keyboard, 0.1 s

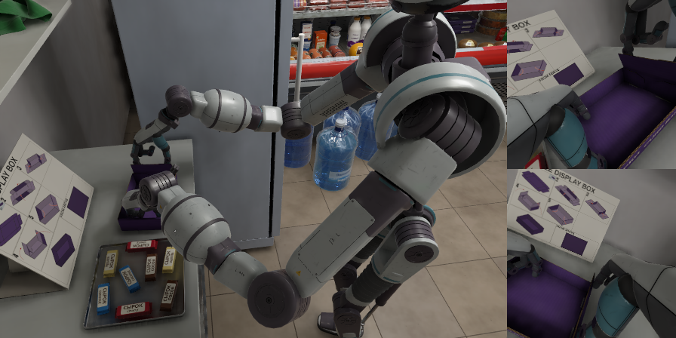R -364 849 1042, 1 99 -14, -100 0 -3, 53, tips 21 8 153, 21 108 154, 9 54 93. L -358 926 857, 6 98 20, 97 -1 -25, 52, tips 21 -8 153, 21 -109 154, 9 -54 93. Base. Camera 948, 0 65 76, 100 1 0

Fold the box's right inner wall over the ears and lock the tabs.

R> f4 s9 L> x3
